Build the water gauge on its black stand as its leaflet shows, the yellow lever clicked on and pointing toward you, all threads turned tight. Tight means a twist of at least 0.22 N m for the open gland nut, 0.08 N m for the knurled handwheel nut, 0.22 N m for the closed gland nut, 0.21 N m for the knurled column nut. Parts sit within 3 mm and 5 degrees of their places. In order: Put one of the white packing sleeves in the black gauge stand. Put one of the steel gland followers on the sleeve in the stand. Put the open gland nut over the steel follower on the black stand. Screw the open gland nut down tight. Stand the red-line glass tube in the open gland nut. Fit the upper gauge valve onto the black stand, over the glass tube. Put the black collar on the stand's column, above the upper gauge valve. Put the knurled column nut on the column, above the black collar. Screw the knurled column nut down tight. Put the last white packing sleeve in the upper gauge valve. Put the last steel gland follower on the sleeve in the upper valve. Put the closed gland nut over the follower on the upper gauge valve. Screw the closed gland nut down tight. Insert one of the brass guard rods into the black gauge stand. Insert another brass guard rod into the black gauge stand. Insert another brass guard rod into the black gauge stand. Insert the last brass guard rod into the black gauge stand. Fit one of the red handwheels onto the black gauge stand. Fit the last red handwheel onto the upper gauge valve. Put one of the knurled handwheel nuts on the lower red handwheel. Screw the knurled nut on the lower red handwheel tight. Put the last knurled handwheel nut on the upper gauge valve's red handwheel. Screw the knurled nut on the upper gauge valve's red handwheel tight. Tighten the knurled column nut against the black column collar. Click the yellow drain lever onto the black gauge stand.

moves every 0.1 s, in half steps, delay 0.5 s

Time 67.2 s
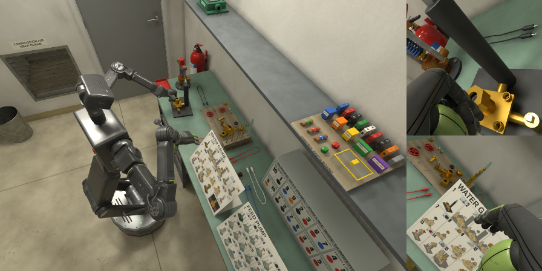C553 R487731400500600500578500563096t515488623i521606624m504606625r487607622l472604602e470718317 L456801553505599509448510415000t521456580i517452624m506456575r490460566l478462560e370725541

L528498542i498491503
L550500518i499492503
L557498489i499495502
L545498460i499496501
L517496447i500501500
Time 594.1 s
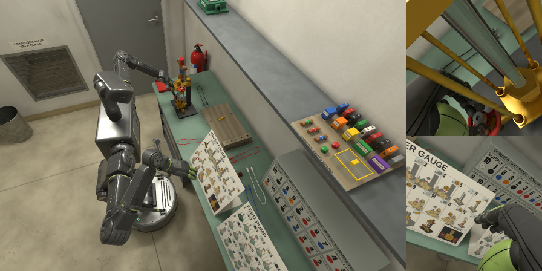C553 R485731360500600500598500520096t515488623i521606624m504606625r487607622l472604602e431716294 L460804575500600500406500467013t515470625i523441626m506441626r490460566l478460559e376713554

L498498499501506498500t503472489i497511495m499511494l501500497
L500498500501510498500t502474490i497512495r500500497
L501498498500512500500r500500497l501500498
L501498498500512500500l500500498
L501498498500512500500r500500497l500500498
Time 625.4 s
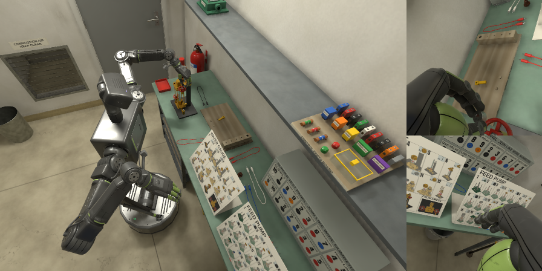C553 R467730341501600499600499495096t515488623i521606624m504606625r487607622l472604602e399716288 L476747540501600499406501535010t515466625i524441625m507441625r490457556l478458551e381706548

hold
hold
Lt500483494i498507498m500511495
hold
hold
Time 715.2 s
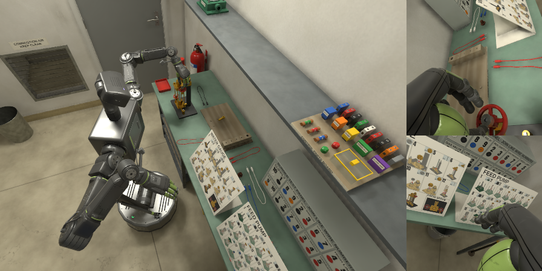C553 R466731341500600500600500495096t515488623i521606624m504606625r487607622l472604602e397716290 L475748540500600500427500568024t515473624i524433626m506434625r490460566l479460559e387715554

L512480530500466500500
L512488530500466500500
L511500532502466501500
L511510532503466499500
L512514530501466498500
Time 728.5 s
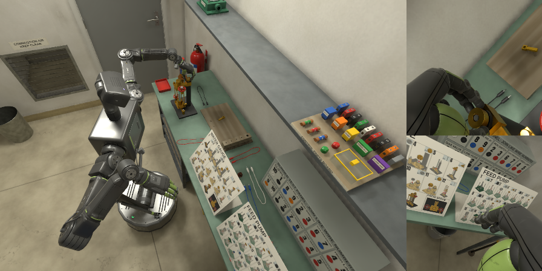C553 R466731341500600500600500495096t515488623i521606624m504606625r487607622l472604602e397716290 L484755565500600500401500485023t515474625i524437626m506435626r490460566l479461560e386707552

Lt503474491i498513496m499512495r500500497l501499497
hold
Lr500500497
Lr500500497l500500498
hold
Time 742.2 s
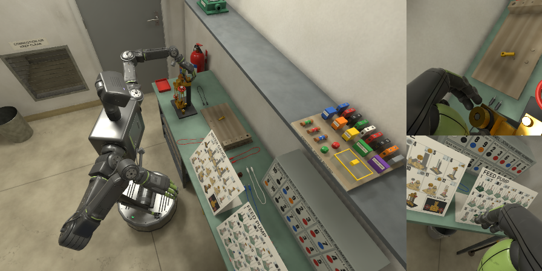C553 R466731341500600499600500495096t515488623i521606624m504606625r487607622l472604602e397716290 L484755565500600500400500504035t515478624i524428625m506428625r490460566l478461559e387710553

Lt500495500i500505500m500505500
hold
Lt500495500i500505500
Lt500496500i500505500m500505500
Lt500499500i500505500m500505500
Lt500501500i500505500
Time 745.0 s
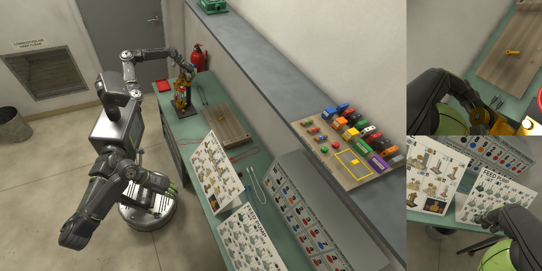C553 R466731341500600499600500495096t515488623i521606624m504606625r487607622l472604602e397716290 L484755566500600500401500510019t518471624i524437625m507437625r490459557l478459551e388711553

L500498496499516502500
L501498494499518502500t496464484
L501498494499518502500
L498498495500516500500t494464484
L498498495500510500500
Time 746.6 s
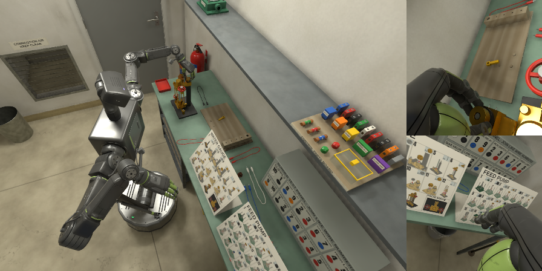C553 R466731341500600499600500495096t515488623i521606624m504606625r487607622l472604602e397716290 L484755566500600500408500538018t521471624i523436625m504439625r490457556l478458551e392715555

Lt494506500i501494500r500501504l500501503
Lt495503500i501497500r500502507l501502506
Lt497500500m501499501l500501503
L501490498i500501500m501500500r500500504
L501482498t499499500r500500502l500500502
L498474499r500500502
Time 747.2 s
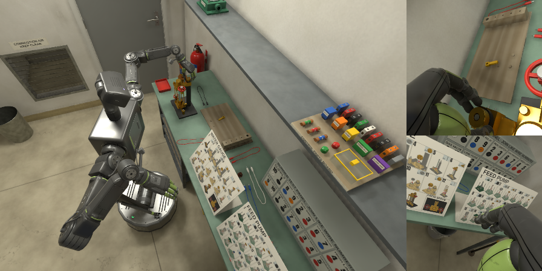C553 R466731341500600499600500495096t515488623i521606624m504606625r487607622l472604602e397716290 L484755565500600500408500539035t519478625i523428626m505429625r490459559l478459553e393715555

L498470499
L501474498r500500502l501500502
L501482498
L500490500
hold
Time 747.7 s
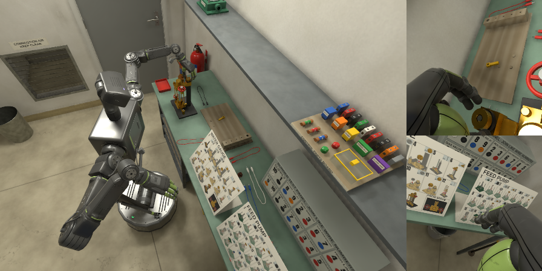C553 R466731341500600499600500495096t515488623i521606624m504606625r487607622l472604602e397716290 L484752565500600500408500539035t515478625i524428625m506428625r490459564l478461558e393715555

L499498497
hold
L499496497t500506500i500494500m500494500
L498490490500492500500t500515500i500484500m500485500
L495480479500482500500
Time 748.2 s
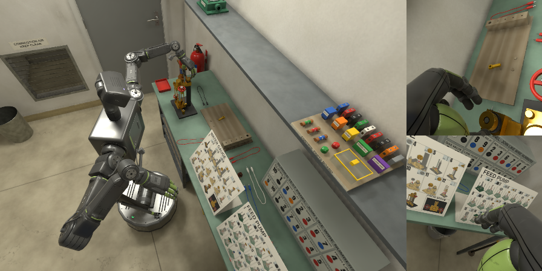C553 R466731341500600499600500495096t515488623i521606624m504606625r487607622l472604602e397716290 L484749565500600500408500539035t515478624i524428625m506428625r490459566l479461559e394715555

L490472470500474500500
L488470462500468500500
L488474458500464500500
L487482460500464500500t500501500e469480487
L488490461500464500500
L488496461500464500500
L488504461500464500500
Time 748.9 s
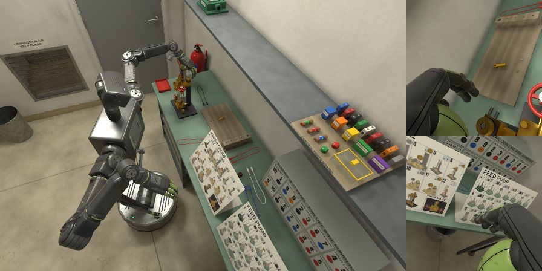C553 R466731341500600499600500495096t515488623i521606624m504606625r487607622l472604602e397716290 L482744560500600500402500521065t515493625i524413626m506413625r490459566l479461559e388711553

L488510461500464500500
L488518461500464500500
L488522462500464500500
L490520470498472499500
L495514479498480499500
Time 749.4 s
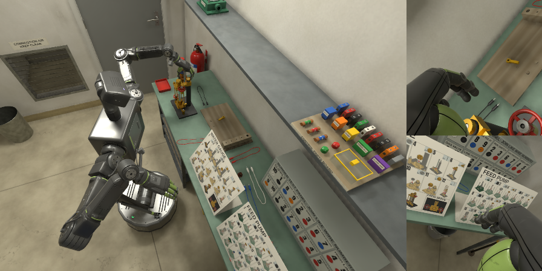C553 R466731341500600499600500495096t515488623i521606624m504606625r487607622l472604602e397716290 L479742549500600500401500488066t515494625i524413625m506413625r490459566l479461559e380705549

L498508490
hold
L500500500500500500500
hold
L500500500
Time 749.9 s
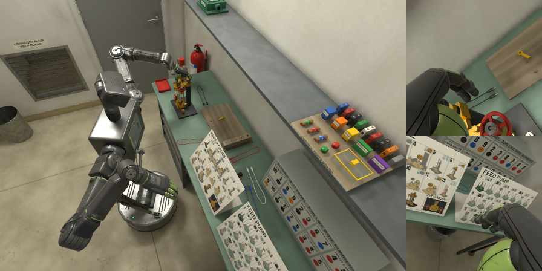C553 R466731341500600500600500495096t515488623i521606624m504606625r487607622l472604602e397716290 L476747540500600500408500461066t515494625i524413625m506413625r490459566l479461559e378699546

L498508499
L496518500
L493530501
L493536501
L496532500
L497522501
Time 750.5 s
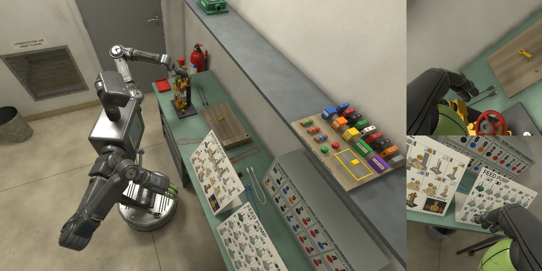C553 R466731341500600500600500495096t515488623i521606624m504606625r487607622l472604602e397716290 L475748540500600500409500460066t515494625i524413625m506413625r490459566l479461559e378698546

L500510500
hold
hold
hold
Lt500495500i500505500m500505500
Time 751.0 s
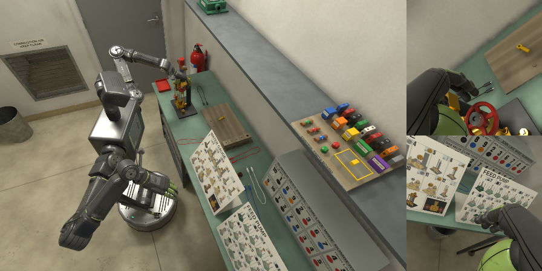C553 R466731341500600500600500495096t515488623i521606624m504606625r487607622l472604602e397716290 L474756540500600500409500460066t515494625i524413625m506413625r490459566l479461559e377699546

hold
Lm500505500
Lt500496500i500505500m500505500
Lt500496500i500505500m500505500
Lt500501500i500505500m500505500
Li500505500m500505500
Li500505500m500499500
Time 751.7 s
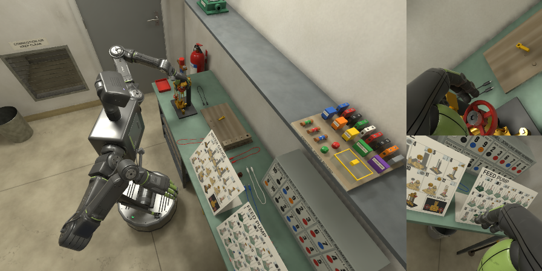C553 R466731341500600500600500495096t515488623i521606624m504606625r487607622l472604602e397716290 L474757540500600500408500460058t515490625i524417625m506417625r490459566l479461559e377699546

Li500505500m500499500
Lt500496500i500501500m500502500
Lt500487499i500505499m500507499r500500498l500500498
Lt501480498i499508498m500510498r500500497
Lt501479497i499510498m500509498l501500497
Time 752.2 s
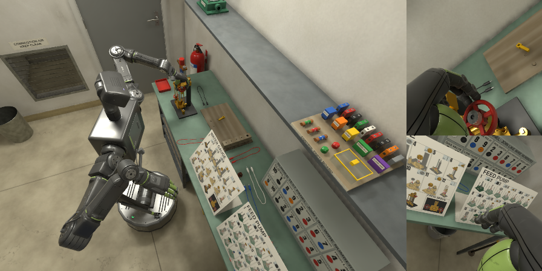C553 R466731341500600500600500495096t515488623i521606624m504606625r487607622l472604602e397716290 L474757540500600500408500460052t515490625i524423626m506423625r490459566l479461559e377699546

Lt501478497i499512498m500511497r500500497
Lr500500497l501500498
Ll500500498
Lt502479497r500500497l500500498
hold
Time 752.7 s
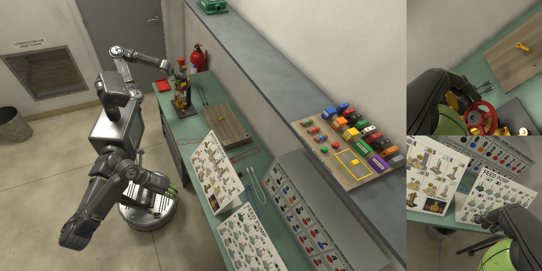C553 R466731341500600500600500495096t515488623i521606624m504606625r487607622l472604602e397716290 L474757540500600500408500460048t515488624i524425625m506424625r490459564l479461558e377699546

L503500499r500500497l500499498
L508500497
L511498496
L512498495t503478497r500499498l500499498
L512500495500500500500
hold
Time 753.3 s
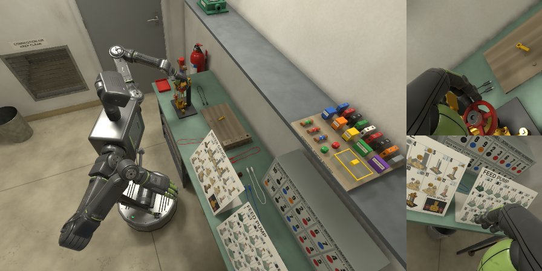C553 R466731341500600500600500495096t515488623i521606624m504606625r487607622l472604602e397716290 L474757540500600500409500460048t515488624i524426625m507425625r490460560l479460554e377699546

Li498509498r499499499l500499499
L506498496
hold
hold
hold
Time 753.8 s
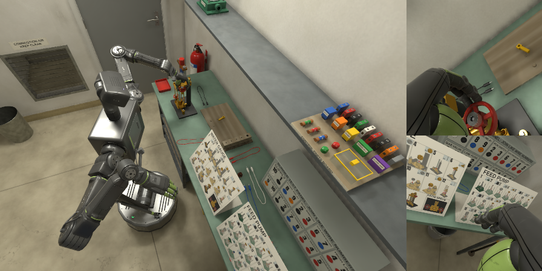C553 R466731341500600499600500495096t515488623i521606624m504606625r487607622l472604602e397716290 L476757540500600500409500459048t515489624i524427625m506426625r490459557l479459551e379699547

hold
L503500499
hold
L501498498
hold
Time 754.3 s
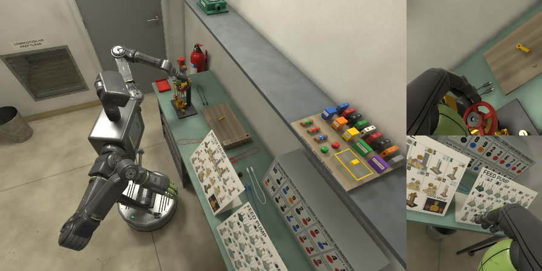C553 R466731341500600500600500495096t515488623i521606624m504606625r487607622l472604602e397716290 L476757540500600500409500459048t515489625i523427625m506426625r490458556l478458551e379699547

hold
hold
L503498499500494500500
L503498499500488500500t501482498i500507499m500507499r500499500
Lt500494500i500503500m500502500
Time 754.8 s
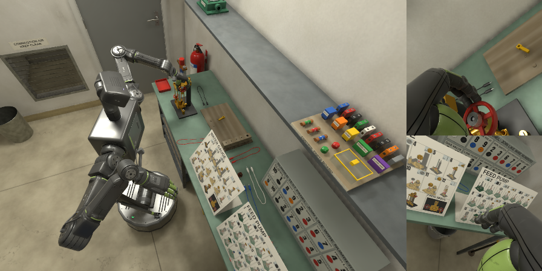C553 R466731341500600500600500495096t515488623i521606624m504606625r487607622l472604602e397716290 L476757540500600500409500459048t516489625i523426625m506426625r490458556l478458551e379699547

Lt500501500i500499500m500499500r500501500
Lt500503500i499497500m500497500r500501500
Lt500505500i499495500m500495500
Lt500508500i500487500m500488500r500500503l500502504
Lt500505500i501489500m500490500r500501504l500501503
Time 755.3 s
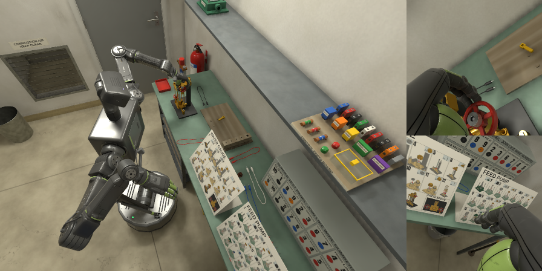C553 R466731341500600500600500495096t515488623i521606624m504606625r487607622l472604602e397716290 L476757540500600500411500455049t516489625i524426625m506425625r490457556l478458551e380699547

Lt500500499i501493500r500501508l501502506
L500498500t500497500l500500503
L500490500l500500503
L501480498r500500502l500500502
L501468498
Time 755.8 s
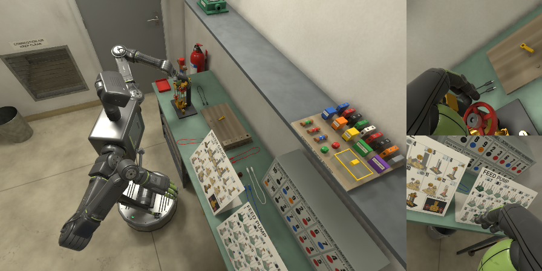C553 R466731341500600500600500495096t515488623i521606624m504606625r487607622l472604602e397716290 L476757540500600500411500455068t515497625i523414626m506415625r490459559l478459553e380699547

L500462500t500499500r500500501
L500468500l500500501
L500478500
L500488500
Ll501501501
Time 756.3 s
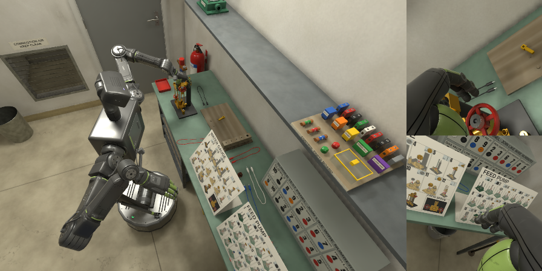C553 R466731341500600500600500495096t515488623i521606624m504606625r487607622l472604602e397716290 L476753539500600500411500455066t515494625i524413626m506413625r490460565l478460558e379698547

hold
L501500498
L502498501t500495500i500505500m500506500
L506486514t500489500i500511500m500512500
L512474533500502500500t500489500i500511500m500512500
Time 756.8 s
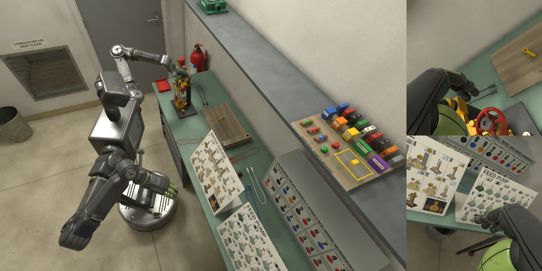C553 R466731341500600500600500495096t515488623i521606624m504606625r487607622l472604602e397716290 L476748540500600500411500455066t515494625i524413626m506413625r490460566l479461559e379698546

L519476556500504500500t500489500i500511500m500510500
L524488573500504500500t500497500i500506500
L527512576500504500500t499498500
L525532575500504500500i500502500
L520532559500504500500t500494499i500504499m500503499r500500499l500500499
L513522540t500497500i500500499m500501500r500500501l500500501
L506510519503502499500i500499500l500500501
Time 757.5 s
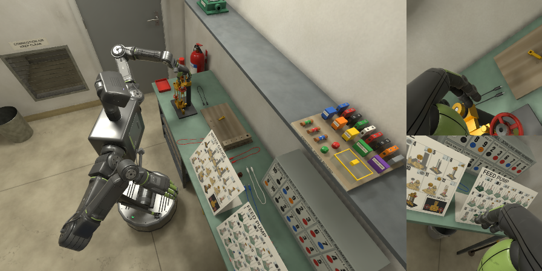C553 R466731341500600500600500495096t515488623i521606624m504606625r487607622l472604602e397716290 L479743549500600500410500456040t516481625i524426626m506426625r490460566l479461559e381699548

Lm500499500r500500501l500500501
Lm500499500
hold
hold
hold
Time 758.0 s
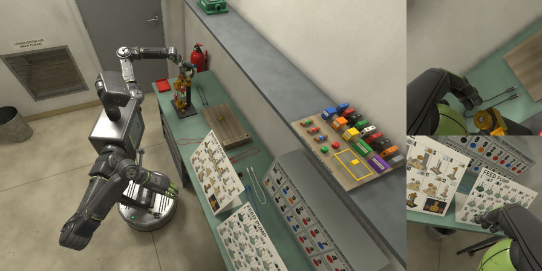C553 R466731341500600500600500495096t515488623i521606624m504606625r487607622l472604602e397716290 L484750565500600499409499459033t515478624i524430625m506429625r490460566l479461559e386703551

L501504498
L500512500
L500518500
L500520500
L501518498
L501512498
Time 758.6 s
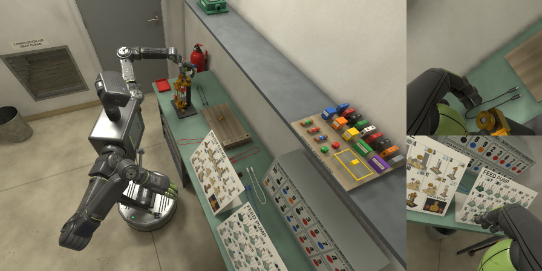C553 R466731341500600500600500495096t515488623i521606624m504606625r487607622l472604602e397716290 L484750565500600500408500460035t515478625i524428625m506428625r490460567l479461560e386703551

L501506498
hold
hold
hold
Lt500494500i500505500m500505500
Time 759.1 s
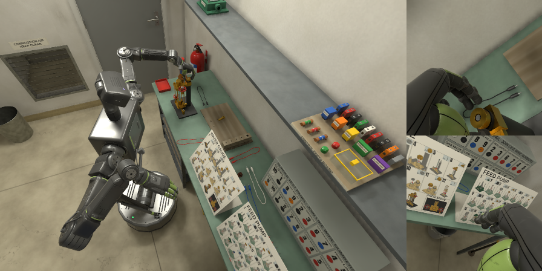C553 R466731341500600499600500495096t515488623i521606624m504606625r487607622l472604602e397716290 L484755565500600500409500460035t515478625i524428625m506428625r490460567l479461560e386703551

hold
Lt500494500i500505500
Lt500500499i500506500m500505500
Li500505500m500505500
Li500506500
Li500502500m500501500
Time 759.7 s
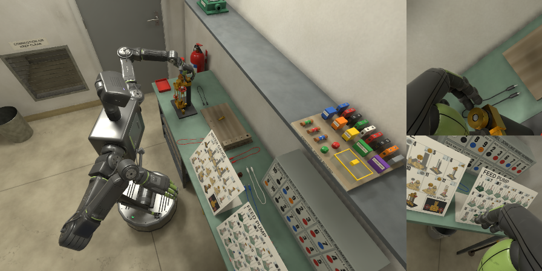C553 R466731341500600500600500495096t515488623i521606624m504606625r487607622l472604602e397716290 L484756565500600500408500460028t515475625i524432626m506432625r490460567l479461560e386703551

Lt501486497i499506498m500505498r500500498l500500498
Lt503472492i498512496m499511495r500500497l501500497
Lt504463486i497517493m499516492
Lt504466486r500500497l501499497
Lt504465486i497519493m499518492r500500497
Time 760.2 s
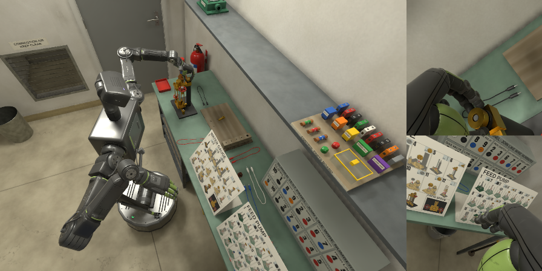C553 R466731341500600499600500495096t515488623i521606624m504606625r487607622l472604602e397716290 L485756565500600500408500460024t515476624i524438626m506436625r490460567l479461560e386703551

Lt504465485i497518493l501500498
Lr500500497l500500498
Lm501517492l500500498
hold
Lr500499497l500499498
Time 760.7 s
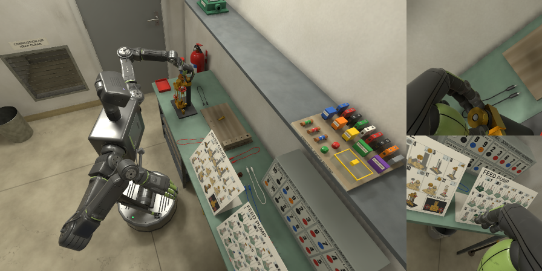C553 R466731341500600500600500495096t515488623i521606624m504606625r487607622l472604602e397716290 L484756565500600500408500460019t515472624i524439625m506437625r490460562l479460556e386703551

L501500498499504502500
L501500498499510502500
L501500498500514500500t502465485r500499498l500499498
L501500498498516499500
L501500498498516499500
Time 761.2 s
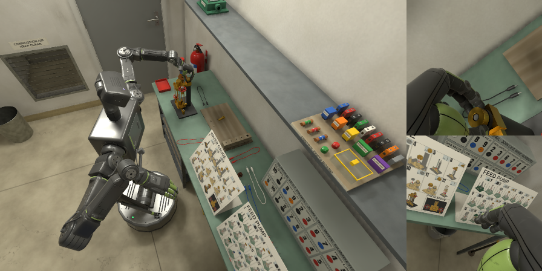C553 R466731341500600500600500495096t515488623i521606624m504606625r487607622l472604602e397716290 L484756565500600500409500459019t516472624i524439625m506438625r490460559l479460553e386703551

L502500496500516500500r499498499
L502500496499518502500
L502500496499518502500
L502500496500516500500t497465485m499516492
L500500496500516500500
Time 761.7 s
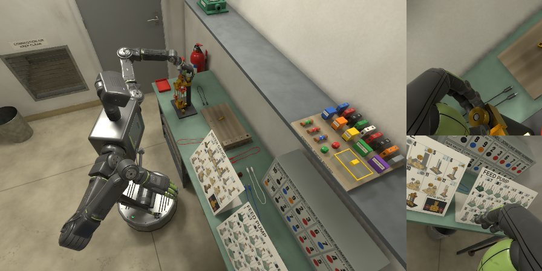C553 R466731341500600499600500495096t515488623i521606624m504606625r487607622l472604602e397716290 L484756565500600500404500470019t518472624i524438625m506438625r490458556l478458551e385705551

L500500496499518502500
L502500496497518501500
L502500496498518499500t494465485i497520492
L502500496500518500500
L502498496500514500500
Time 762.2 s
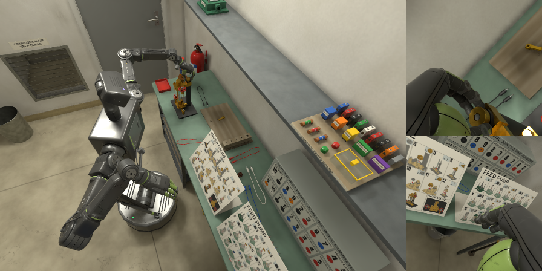C553 R466731341500600499600500495096t515488623i521606624m504606625r487607622l472604602e397716290 L484756565500600501401500485018t520472624i524438626m505439625r490457556l478458551e386707552

L502500496t491466485
hold
hold
Lt494482495i498510497m501508497
Lt501500500i500500501m500501500
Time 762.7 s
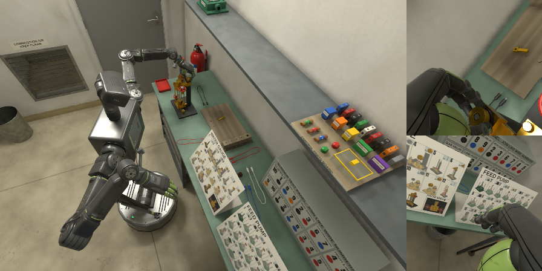C553 R466731341500600499600500495096t515488623i521606624m504606625r487607622l472604602e397716290 L484756566500600500400500499017t522471624i525438626m504439625r490457556l478458551e386709552

Lt500502500i500498500m500498500
Lt500504500i500496500m500496500
L501500498t498508500i500489499m500490500r500501502l500501501
Lt495507500i499490500m501490500r501504503l501502505
Lt494504500i499494500m502493500r500501505l500501504
Lt495500500r500501504l501502504
L500494500t497498500r500499505l500501504
L500486500r500501505l501501504
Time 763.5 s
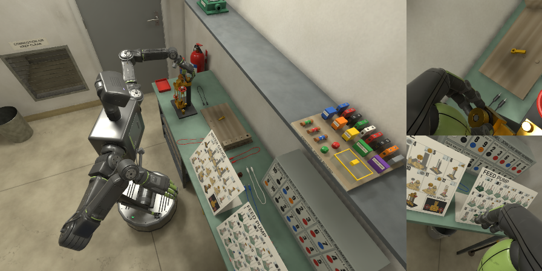C553 R466731341500600500600500495096t515488623i521606624m504606625r487607622l472604602e397716290 L485756565500600500400500500024t522475624i525436626m504436625r490457556l478458551e387710553

L499478497r500501504l500499503
L499472497r500500502l501500502
L501472498r500500501
L501478498r500500501
L501486498
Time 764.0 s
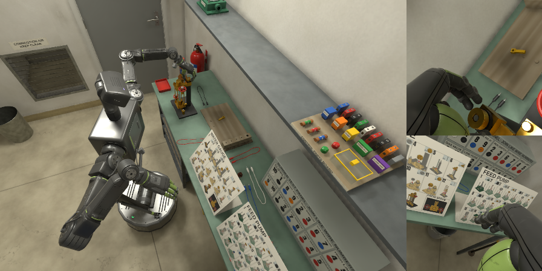C553 R466731341500600499600500495096t515488623i521606624m504606625r487607622l472604602e397716290 L485755565500600500400500500036t515479624i524428626m506428625r490459562l478461557e387710553

L500492500
hold
hold
hold
L501484498t500512500i500489500m500488500
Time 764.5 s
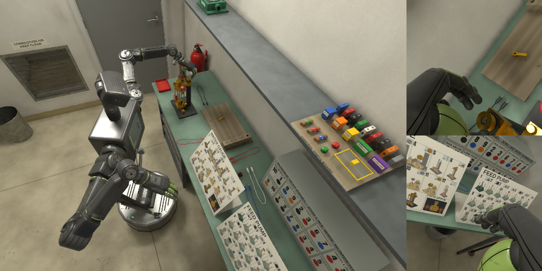C553 R466731341500600499600500495096t515488623i521606624m504606625r487607622l472604602e397716290 L484749565500600500400500500036t515478624i524428626m506428625r490460566l479461560e387709553

L501472498t500518500i500483500m500482500
L501470498
L499474497
L501484498
Li500499500
hold
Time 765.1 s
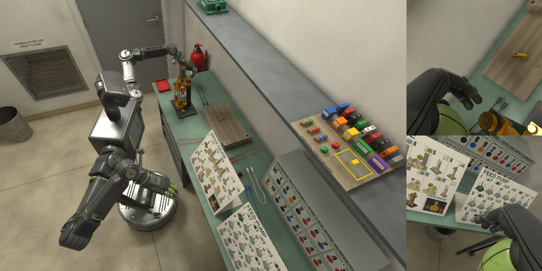C553 R466731341500600499600500495096t515488623i521606624m504606625r487607622l472604602e397716290 L484747565500600500400500500046t515483625i524423626m506422625r490460566l479461560e387709553

hold
B500499500
L499496497 B504492500
L499496497 B511480501
B518467501
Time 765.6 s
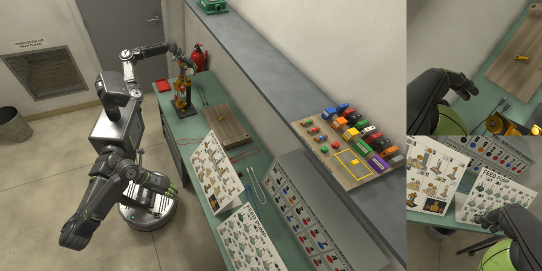C553 R466731341500600499600500495096t515488623i521606624m504606625r487607622l472604602e397716290 L485743565500600500400500500071t515497624i524411626m506410625r490460566l479461560e388709553

B522457501
B525451501
B525451501
B523456501
B518466501
B511478501
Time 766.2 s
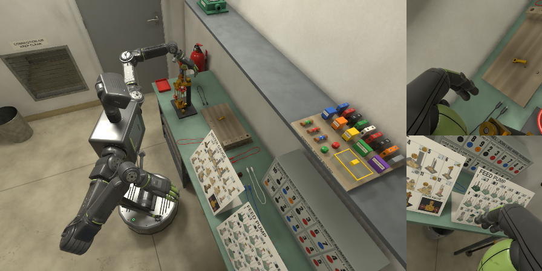C553 R471730332501600499600499495096t515488623i521606624m504606625r487607622l472604602e404718276 L488743556501600499400501499071t515497624i524411626m506410625r490460566l479461560e394709540

hold
hold
hold
hold
hold
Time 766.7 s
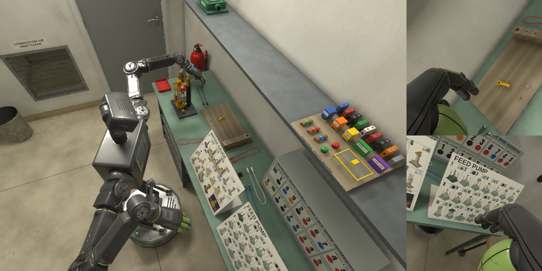C553 R483732305500600500600500496096t515488623i521606624m504606625r487607622l472604602e413715255 L500742530500600501400500499071t515497624i524411626m506410625r490460566l479461560e403709518

hold
hold
hold
hold
hold
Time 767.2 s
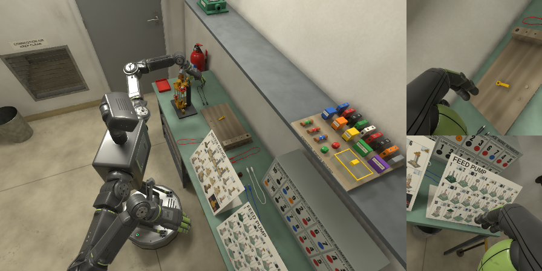C553 R482731308500600499600500496096t515488623i521606624m504606625r487607622l472604602e414716255 L499743532500600500400500499071t515497624i524411626m506410625r490460566l479461560e403709518

L513516505502494501500
L529536506503488499500
L546556501504484500500
L556568500506480501500
L560574497506478501500
